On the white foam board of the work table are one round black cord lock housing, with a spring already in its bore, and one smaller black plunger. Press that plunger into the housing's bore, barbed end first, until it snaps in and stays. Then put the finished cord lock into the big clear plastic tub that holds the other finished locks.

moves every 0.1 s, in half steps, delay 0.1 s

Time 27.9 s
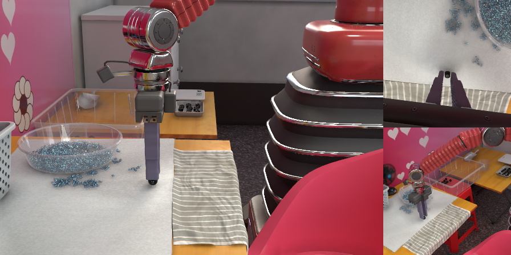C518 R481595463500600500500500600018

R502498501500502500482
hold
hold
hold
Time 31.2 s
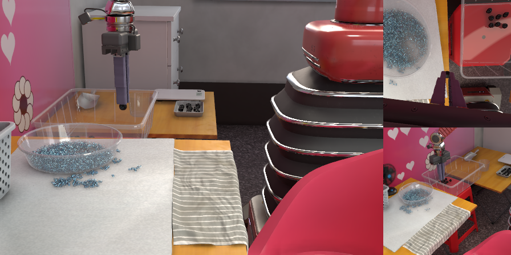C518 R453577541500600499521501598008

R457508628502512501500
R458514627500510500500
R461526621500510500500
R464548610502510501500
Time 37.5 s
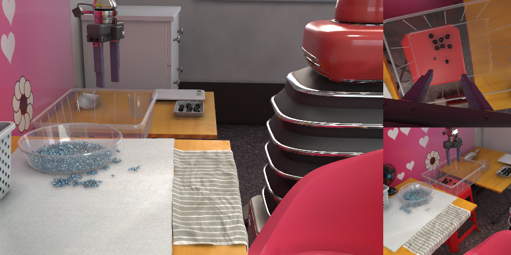C518 R436578590500600499535501593071

done
